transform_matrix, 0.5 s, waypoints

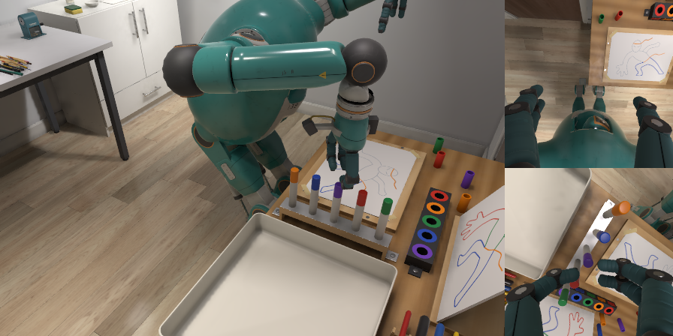R 436 -454 961, -4 5 -100, -56 82 6, 23, tips 0 -21 130, 12 19 131, -12 19 130. L 372 23 1128, 0 0 -100, 0 -100 0, 126, tips 0 75 145, 12 -74 147, -12 -74 147. Base. Camera 594 -1041 1424, -42 68 -60, 86 51 -1
right matrix: -0.825 -0.564 -0.039 0.436 -0.565 0.823 0.051 -0.454 0.003 0.065 -0.998 0.961; gripper: 0.023; thumb: 0.000 -0.021 0.130; index: 0.012 0.019 0.131; middle: -0.012 0.019 0.130
left matrix: 1.000 0.001 0.000 0.372 0.001 -1.000 0.000 0.023 0.000 0.000 -1.000 1.128; gripper: 0.126; thumb: 0.000 0.075 0.145; index: 0.012 -0.074 0.147; middle: -0.012 -0.074 0.147
base: 0.000 0.000 0.000

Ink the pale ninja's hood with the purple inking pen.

right matrix: -0.825 -0.564 -0.039 0.436 -0.566 0.823 0.052 -0.453 0.003 0.065 -0.998 0.860; thumb: 0.000 -0.021 0.129; index: 0.012 0.019 0.130
